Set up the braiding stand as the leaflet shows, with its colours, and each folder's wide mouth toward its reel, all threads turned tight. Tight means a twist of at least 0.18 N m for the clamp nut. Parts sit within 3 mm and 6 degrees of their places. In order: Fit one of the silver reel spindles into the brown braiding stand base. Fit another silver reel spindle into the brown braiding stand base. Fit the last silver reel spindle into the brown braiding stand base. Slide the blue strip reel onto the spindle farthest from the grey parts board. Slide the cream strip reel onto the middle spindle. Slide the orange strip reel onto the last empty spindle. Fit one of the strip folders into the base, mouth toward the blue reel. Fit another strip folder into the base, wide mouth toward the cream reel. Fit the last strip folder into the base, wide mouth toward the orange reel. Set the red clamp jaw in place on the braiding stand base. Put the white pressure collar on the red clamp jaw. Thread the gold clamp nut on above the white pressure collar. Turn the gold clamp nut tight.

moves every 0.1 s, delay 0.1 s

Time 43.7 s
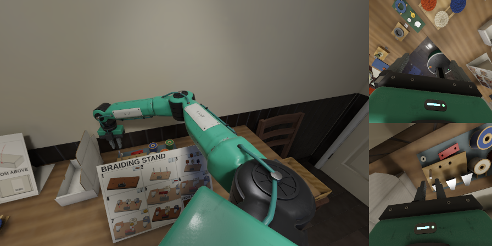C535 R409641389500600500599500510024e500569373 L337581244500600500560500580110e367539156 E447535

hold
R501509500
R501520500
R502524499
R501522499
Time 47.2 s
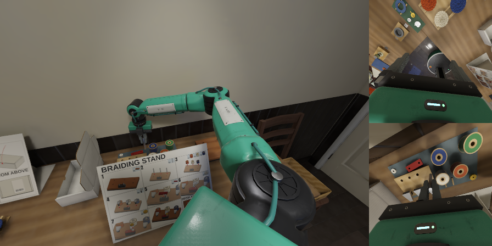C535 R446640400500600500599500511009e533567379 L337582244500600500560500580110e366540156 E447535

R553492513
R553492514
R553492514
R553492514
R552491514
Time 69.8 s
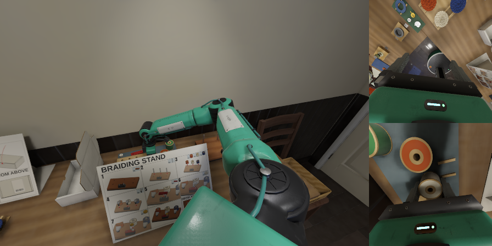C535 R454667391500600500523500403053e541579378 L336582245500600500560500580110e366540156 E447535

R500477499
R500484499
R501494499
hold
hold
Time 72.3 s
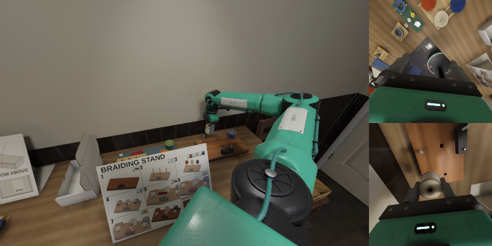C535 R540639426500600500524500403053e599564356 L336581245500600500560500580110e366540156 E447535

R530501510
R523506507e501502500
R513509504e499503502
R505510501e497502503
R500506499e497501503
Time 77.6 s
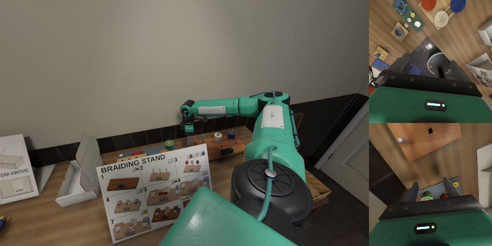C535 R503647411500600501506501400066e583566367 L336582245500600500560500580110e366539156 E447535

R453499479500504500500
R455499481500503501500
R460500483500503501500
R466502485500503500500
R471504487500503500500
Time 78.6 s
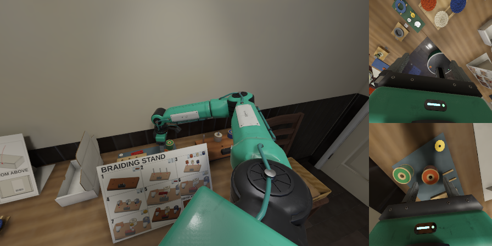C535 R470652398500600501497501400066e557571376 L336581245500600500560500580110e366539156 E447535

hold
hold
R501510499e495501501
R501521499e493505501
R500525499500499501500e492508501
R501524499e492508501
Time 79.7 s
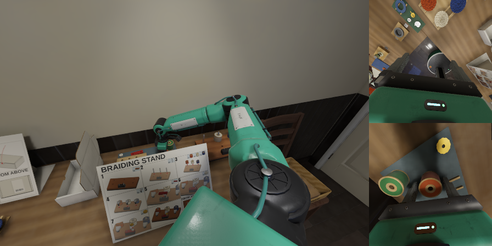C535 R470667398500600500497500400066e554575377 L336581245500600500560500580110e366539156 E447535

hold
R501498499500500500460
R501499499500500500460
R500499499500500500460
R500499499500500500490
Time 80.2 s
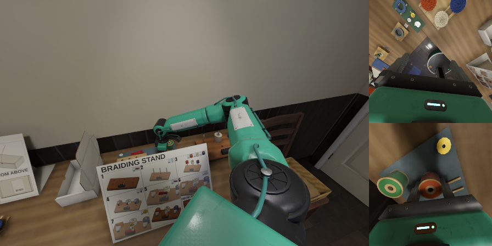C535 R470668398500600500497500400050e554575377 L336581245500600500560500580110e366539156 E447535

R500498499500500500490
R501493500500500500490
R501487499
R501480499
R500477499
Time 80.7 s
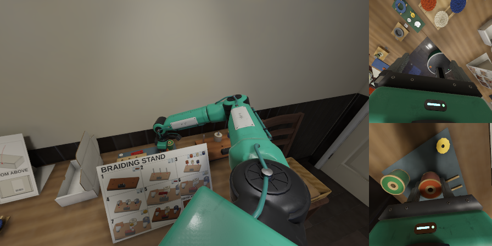C535 R470664398500600500497500400050e554574377 L336581245500600500560500580110e366539156 E447535

R500484499
hold
R501499499
hold
hold
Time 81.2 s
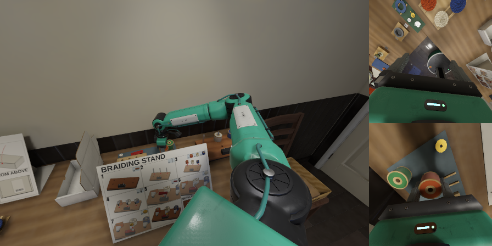C535 R470659398500600500497500400050e556573377 L336581245500600500560500580110e366539156 E447535

hold
hold
R501499499
hold
R501499499
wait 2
R510491503
R520484507501501500500
R529480510500502500500
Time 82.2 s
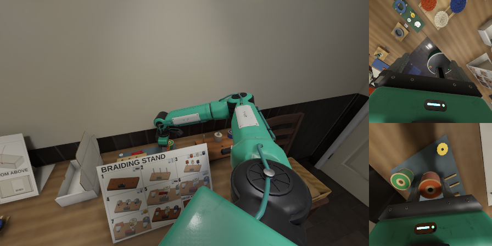C535 R473657399500600500497500400050e558572376 L336582245500600500560500580110e367539156 E447535

R535478513500503500500
R538478516500503500500
R540478517500503500500
R542481517500503500500
R543484517500503500500
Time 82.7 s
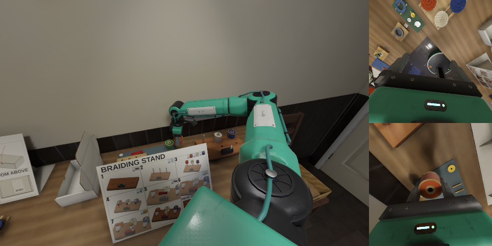C535 R493646408499600500492500400050e574568371 L336581245500600500560500580110e366539156 E447535

R543486517
R543488517500502500500
R541489517500503500500
R538490516500503499500
R534492513500502499500
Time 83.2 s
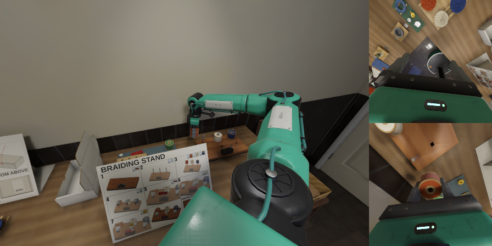C535 R516639418499600500487500401050e589565363 L336581245500600500560500580110e366539156 E447535

R530495511500501500500
R525500509500501500500
R518505507500501500500
R511509503501501500500
R504510500
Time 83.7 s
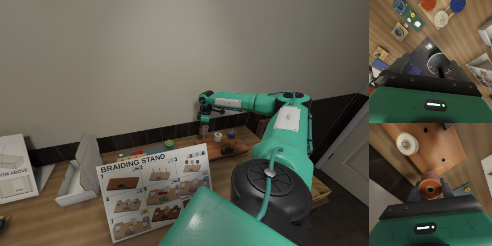C535 R530640424499600500485499401050e594564360 L336581245500600500560500580110e366539156 E447535

hold
R500500498
hold
hold
R500502499
R500506499
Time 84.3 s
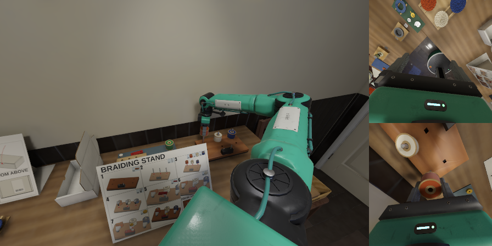C535 R530642424499600500484500401050e594564359 L336581245500600500560500580110e366539156 E447535

R500506499
R500503499
R500502499
R500503498
R500508498
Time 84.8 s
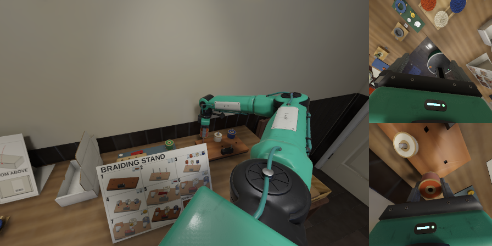C535 R530646424499600500484500401050e594565360 L336581245500600500560500580110e366539156 E447535

R500513499
R500516499
R500516498
R501515498
R501515499
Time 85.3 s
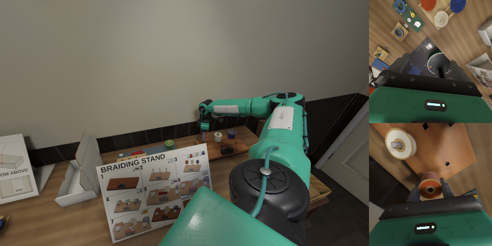C535 R530654424500600500484500401050e592566361 L336581245500600500560500580110e366539156 E447535

R500515499
R500515498
R500510499
R500504499
hold
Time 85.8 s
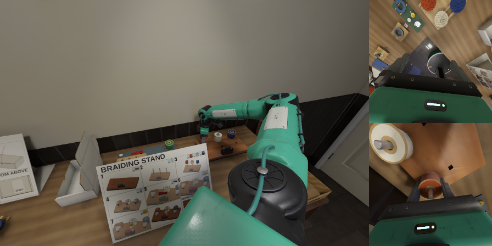C535 R530662424499600500484500401050e589567363 L336581245500600500560500580110e366539156 E447535

hold
hold
R501501499500500500510
hold
hold
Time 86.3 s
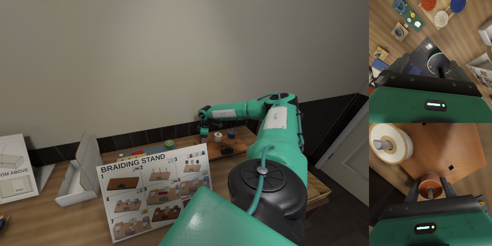C535 R530663424500600500484500401060e589567363 L336581245500600500560500580110e366539156 E447535

hold
R500491498
R500478498
R497466497500503500500
R491459494500509500500
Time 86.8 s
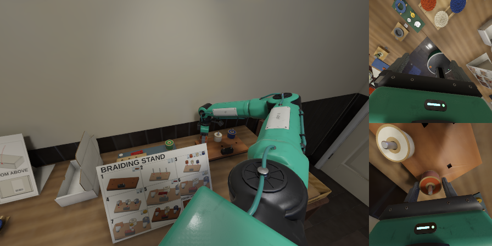C535 R530657424500600500484500401060e590566362 L336581245500600500560500580110e366539156 E447535

R479463488500513500485
R467475481500514499500
R458487477500515499500
R455495476499516500500
R455499475499516500500e476501514 Le500500502
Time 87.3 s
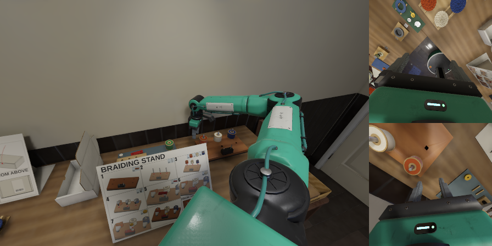C535 R514643416500600500459500409045e590566363 L336581245500600500560500580110e366539156 E447535

R455500475500515500500
R453499474501516501500
R454501474500516500500
R455500475500516500500
R455500475500516500500
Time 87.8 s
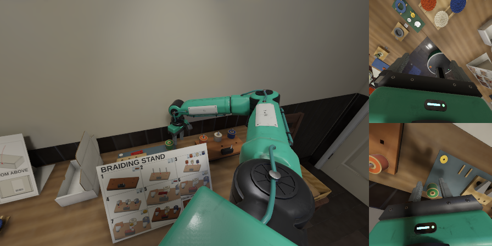C535 R489644402500600500434500425045e576567371 L336581245500600500560500580110e366539156 E447535

R455501475500515501500
R456500475500515501500
R456500475500516500500
R457500476500516500500
R460500478500514500500e459502507
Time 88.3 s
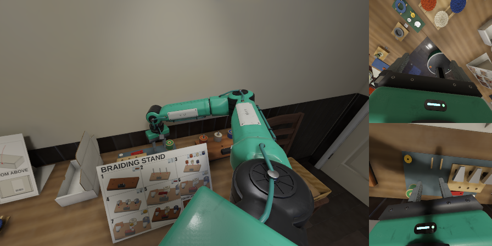C535 R464644389500600500414500448045e557569377 L336581245500600500560500580110e366539156 E447535

R463500479500513500500e462501505
R467502482500511501500e466504503
R473505485500510501500e471506501
R481507488500507500500e477505501 Le499502502
R490511493500504500500
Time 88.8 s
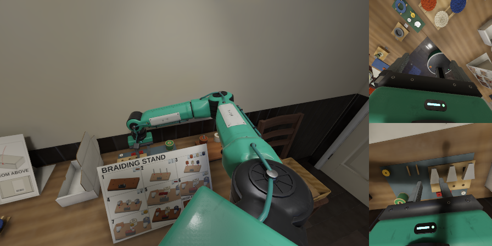C535 R446648379500600500405500469045e538572379 L337582245500600500560500580110e366540156 E447535

R496511497
hold
hold
hold
hold
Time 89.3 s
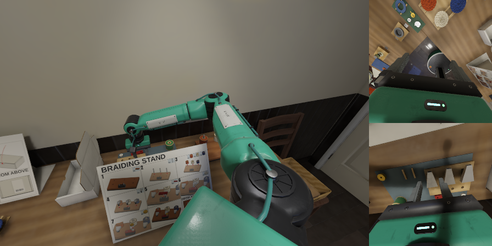C535 R444650378500600500404500471045e535573379 L337582245500600500560500580110e366539156 E447535

R500507499
R500516499
R501520499501500500500
R502519500
R501516499
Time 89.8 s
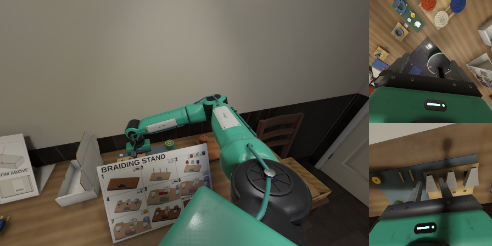C535 R444657378500600501404500471045e533575379 L336582245500600500560500580110e366539156 E447535

R501512499
R501508499
R501505500
hold
R501500499
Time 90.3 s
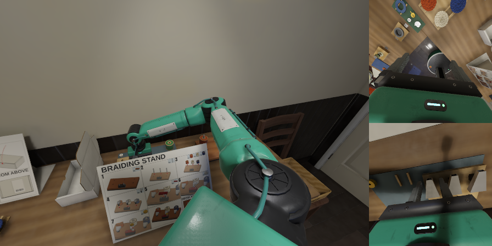C535 R444663378500600501404500471045e532578378 L337582245500600500560500580110e366539156 E447535

R500499499500500500460
R500499499500500500460
R501499499500500500461
hold
R501498499
R501496499
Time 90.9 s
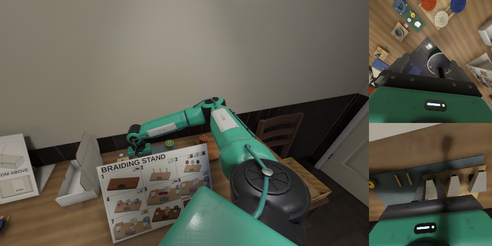C535 R444663378500600501404500471026e532578378 L337582245500600500560500580110e366539156 E447535

R501492500
R501487500
R500483499
R500480499
R501481499
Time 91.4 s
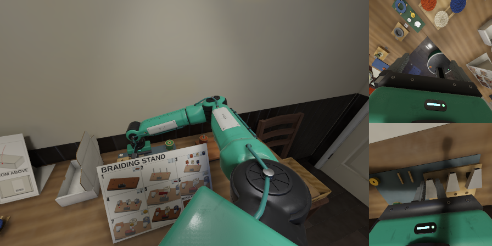C535 R444658378500600501404500471026e533576379 L337582245500600500560500580110e366539156 E447535

R501488499
R501495500
hold
hold
R513494502e508493501
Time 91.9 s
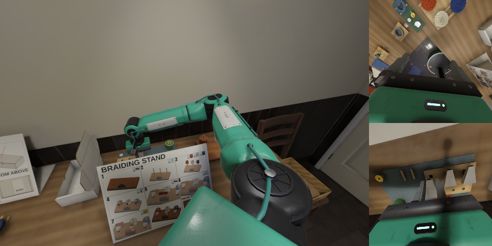C535 R444653378500600501404500471026e534574379 L336582245500600500560500580110e366539156 E447535

R527490507
R538488511
R546488513
R550489514
R551490515
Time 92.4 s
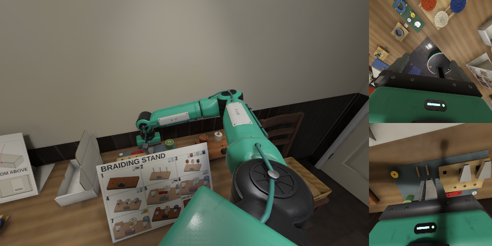C535 R459647383500600501404500471026e550570378 L337580245500600500560500580110e366539156 E447535

R550490515
R551489514e543491486
R551489514
R551490514500500500500
R551491514
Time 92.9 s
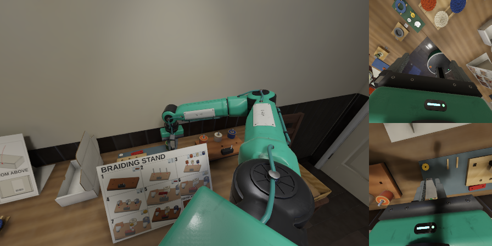C535 R487643392500600501404500471026e576567371 L336581245500600500560500580110e366539156 E447535

R551491515
R551495515
R552499515
R552501515
R551503515
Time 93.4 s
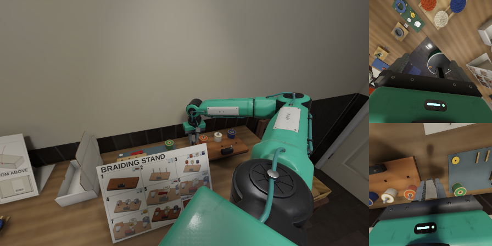C535 R515640401500600501404500471026e596564358 L336581245500600500560500580110e366539156 E447535

R551505515
R551505514e520499481
R551505514e518501482
R551505514e515500484
R552505515501500500500
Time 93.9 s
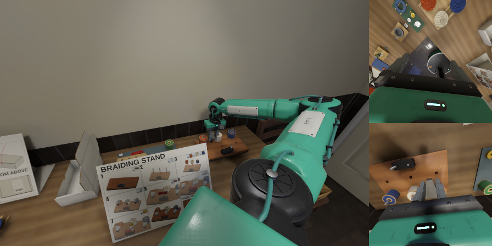C535 R543643410500600500404500471026e609563347 L336581245500600500560500580110e366539157 E447535

R551504515
R549504514
R548504513
R543505511e504504496
R537506510
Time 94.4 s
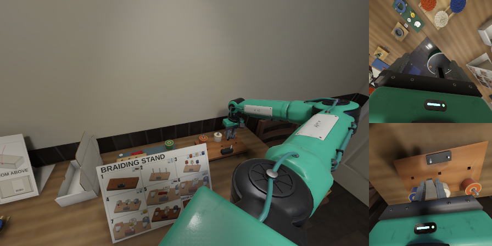C535 R571647418499600501404499471026e614562340 L336582245500600500560500580110e365540157 E447535

R529508508
R522511505
R512512502
R505511500
R501506499
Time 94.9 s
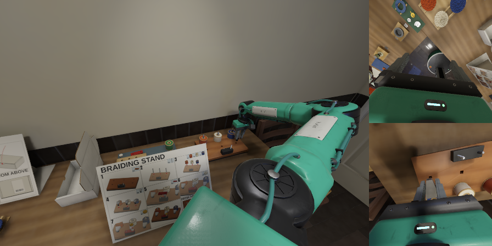C535 R585653423499600501404500471026e614563340 L336582245500600500560500580110e365540156 E447535

hold
hold
hold
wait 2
R499498499
hold
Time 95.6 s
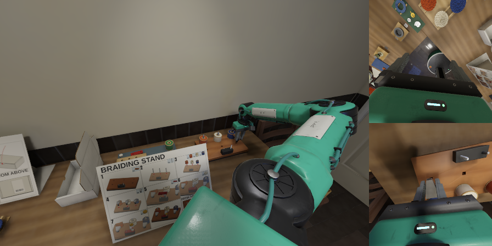C535 R586655423499600501404500471026e613563341 L336582245500600500560500580110e365540156 E447535

R499499499
hold
hold
R500501499
R500504499500499500500
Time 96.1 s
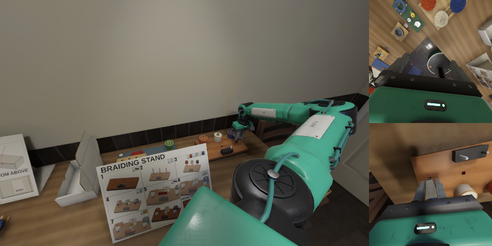C535 R585655423499600501404500471026e613563341 L336582245500600500560500580110e365540156 E447535

R500505499
R501504499
R501503498501500500500
R500503498
R500507499
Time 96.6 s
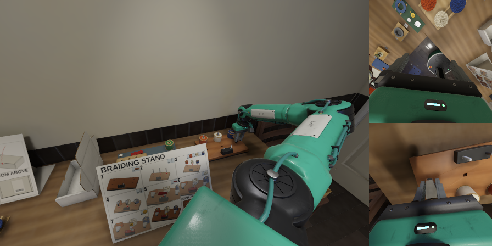C535 R585658423499600501405500470026e612563342 L336582245500600500560500580110e365540157 E447535

R500509499
R500507499
R500504499
hold
hold
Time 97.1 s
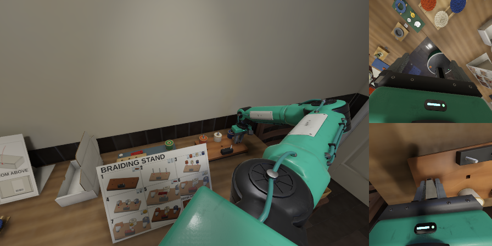C535 R585662423499600501405500470026e611563344 L336582245500600500560500580110e365540157 E447535

hold
R500501499500500500510
hold
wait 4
R500496498
R498484497e505501494
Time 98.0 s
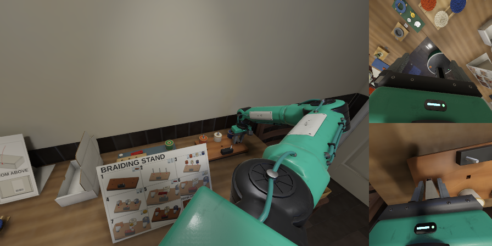C535 R585662423499600501405500470036e611563344 L336582245500600500560500580110e365540156 E447535

R493473496500500500508e506499491
R477472491e505498493
R461479487e500499500
R452487485e496500505
R449493484
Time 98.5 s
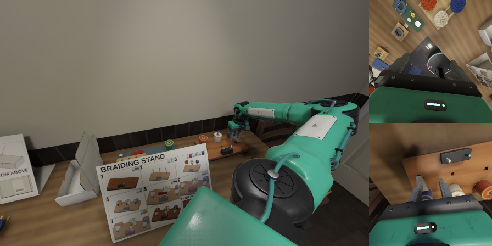C535 R575652420500600502405500470044e613563341 L336581245500600500560500580110e365540157 E447535

R448496483
R448496482
R448495482
R448495482
R448495483
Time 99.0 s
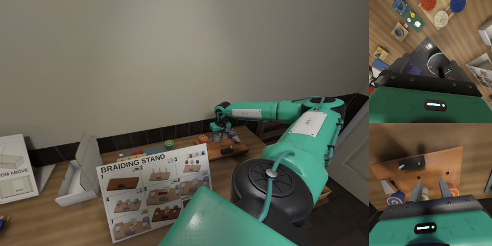C535 R547649411500600502405500470044e608562347 L336582245500600500560500580110e366540157 E447535

R448496483499500500500
R448496482
R448496482
R449497483
R448497483
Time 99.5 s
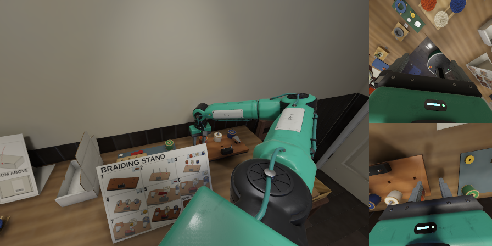C535 R518647402500600501405500470044e596564358 L336582245500600500560500580110e366539156 E447535

R448498483
R448498483e461504523
R449497483e458503522
R449497483e456502520
R449498483500501500500
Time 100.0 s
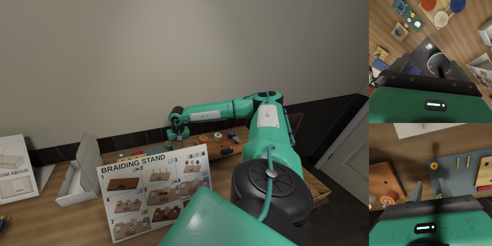C535 R489647393500600501405500470044e576567370 L336582245500600500560500580110e366540156 E447535

R448497483
R448498483
R449498483
R450498483
R450498483e449502505
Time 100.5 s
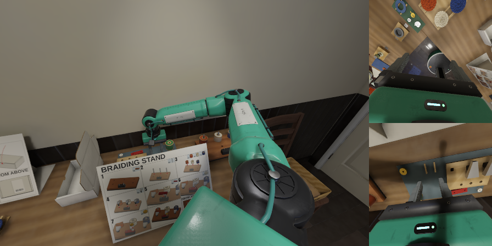C535 R460646384500600501404501471044e551569378 L336581245500600500560500580110e366539156 E447535

R454498485e451502502
R459498487e457501500
R465501488
R471503490
R481508493
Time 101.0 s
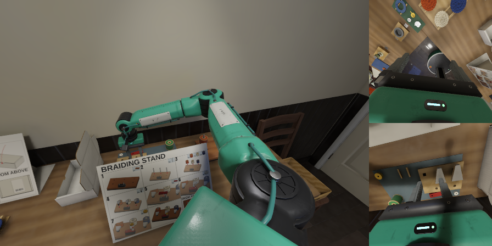C535 R436645376501600501404501471044e527569379 L337581244500600500560500580110e366539156 E447535

R491512496
R497508499
hold
hold
R501499499
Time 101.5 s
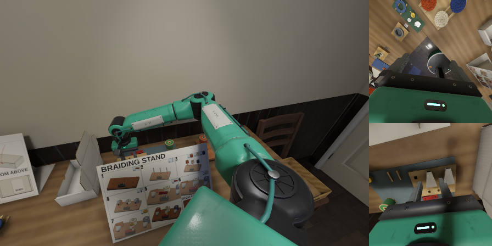C535 R430649374500600501404500471044e520572378 L337581245500600500560500580110e366539156 E447535

hold
hold
R502499500
hold
R502500499
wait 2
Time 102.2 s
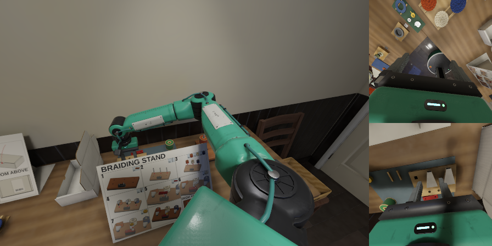C535 R430650374500600501404500471044e521572378 L337581245500600500560500580110e366539156 E447535

hold
R501507500
R501515500
R501519500
R501518499
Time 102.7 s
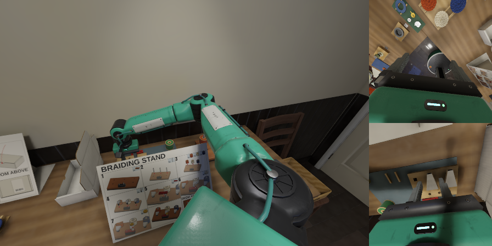C535 R430654374500600501404500471044e520574378 L337581245500600500560500580110e366539156 E447535

R501516499
R501513499
R501509499
R501504500
R501501500
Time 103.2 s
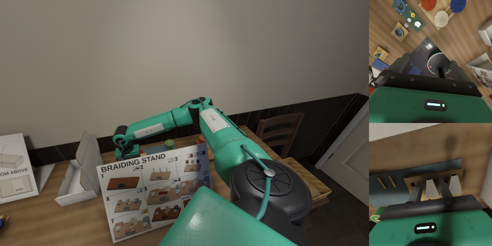C535 R430662374500600501404500471044e519577377 L337581245500600500560500580110e366539156 E447535

hold
R501499499500500500460
R501499499500500500460
R501499499500500500464
hold
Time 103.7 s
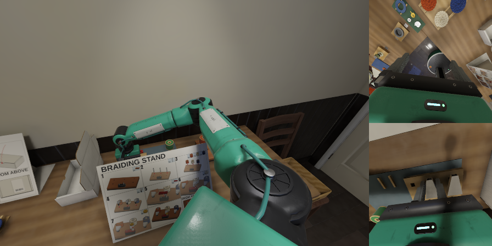C535 R430662374500600501404500471026e519578377 L337581245500600500560500580110e366539156 E447535

hold
R501496500
R501492500
R500487499
R500483499
R501480499
